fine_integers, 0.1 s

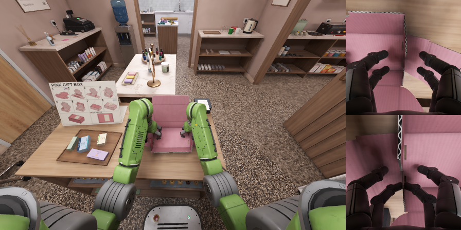R 529 -116 46, 19 0 -98, -1 100 0, 55, tips 19 -36 147, 18 35 146, -18 6 143, -18 -7 143. L 485 117 100, 17 0 -99, 1 100 0, 59, tips 18 38 147, 18 -37 146, -18 -37 147, -18 38 147. Base. Camera 112 -1 664, 69 -1 -73, -2 -100 0
52873,-11586,4567,-89,29552,8,5540,1852,-3596,14668,1842,3544,14644,-1842,639,14305,-1842,-725,14341,48512,11660,10032,91,29722,-57,5938,1826,3806,14665,1842,-3732,14624,-1842,-3734,14665,-1842,3764,14669,0,0,0

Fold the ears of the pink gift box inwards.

52883,-11668,4195,-71,29631,-7,5595,1855,-3616,14670,1842,3579,14648,-1842,-590,13723,-1842,548,13739,48516,11652,8615,82,29724,-29,5982,1826,3785,14664,1842,-3771,14627,-1842,-3818,14636,-1842,3791,14642,7,2,1
